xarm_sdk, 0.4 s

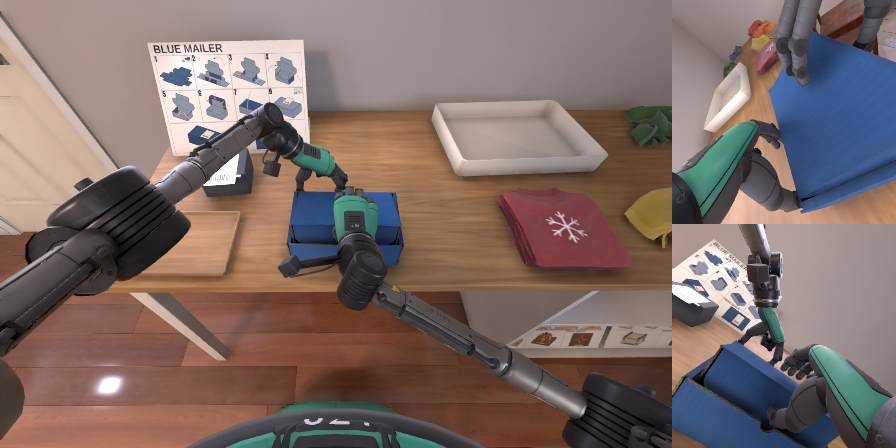R 475 -15 117, 53 2 -85, 85 1 53, 57, tips 15 12 124, 21 84 125, 4 84 125, -12 85 121, -28 86 110. L 609 39 66, 7 1 -100, -6 100 1, 73, tips 15 -2 124, 24 -91 125, 6 -90 125, -10 -41 66, -21 -39 59. Base. Head 0 49. Camera 102 0 585, 61 0 -79, 0 -100 0
right.set_servo_cartesian([475.1, -15.2, 116.7, 148.2, -0.8, 90.9])
right.set_gripper_position(506)
right.move_thumb(14.8, 12.1, 124.0)
right.move_index(20.8, 84.1, 125.5)
right.move_middle(4.2, 84.4, 125.2)
right.move_ring(-12.0, 84.8, 121.2)
right.move_little(-27.5, 86.3, 109.5)
left.set_servo_cartesian([608.5, 38.6, 65.9, 179.4, 3.9, -176.7])
left.set_gripper_position(648)
left.move_thumb(15.0, -2.2, 124.0)
left.move_index(23.6, -90.6, 125.4)
left.move_middle(6.0, -90.1, 125.0)
left.move_ring(-9.9, -40.5, 65.6)
left.move_little(-21.1, -39.3, 59.2)
base.move(0.0, 0.0, 0.0)
head.move(0.0, 48.8)

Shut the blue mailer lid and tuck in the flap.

right.set_servo_cartesian([471.5, -17.4, 114.6, 156.7, -0.9, 90.8])
right.set_gripper_position(497)
right.move_thumb(15.8, 13.6, 125.0)
right.move_index(20.8, 84.3, 125.5)
right.move_middle(4.2, 84.6, 125.3)
right.move_ring(-12.0, 84.6, 121.2)
left.set_servo_cartesian([607.9, 38.5, 65.5, 179.4, 3.9, -177.0])
left.set_gripper_position(643)
left.move_thumb(15.0, -2.7, 124.2)
left.move_index(25.0, -90.7, 125.3)
left.move_middle(6.0, -90.3, 125.1)
left.move_ring(-10.0, -40.5, 64.9)
left.move_little(-20.7, -39.4, 59.2)
head.move(-0.1, 48.7)
